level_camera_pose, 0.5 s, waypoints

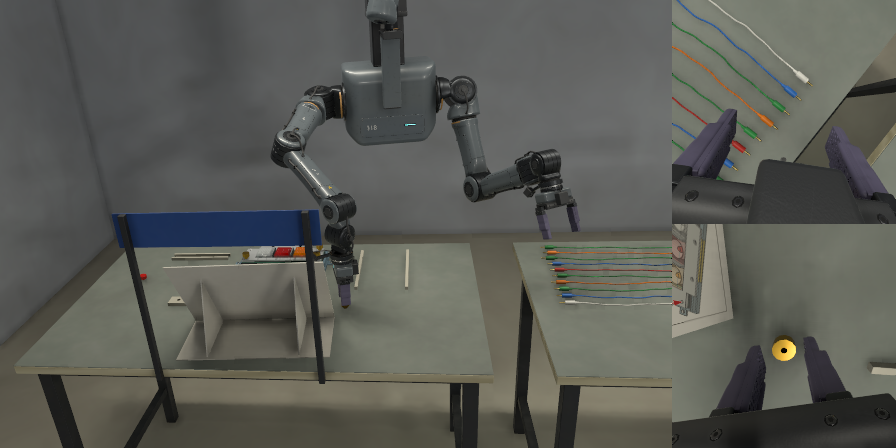R -42 920 1539, 0 100 0, -14 0 99, 41. L 607 771 1582, 16 91 -39, -93 0 -37, 94. Base. Camera 958, -3 40 91, 100 7 0
R490730635500600500486500599041 L652693646516591461407500463094 B500500500

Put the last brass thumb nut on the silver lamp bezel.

R489734635500600500486500599015
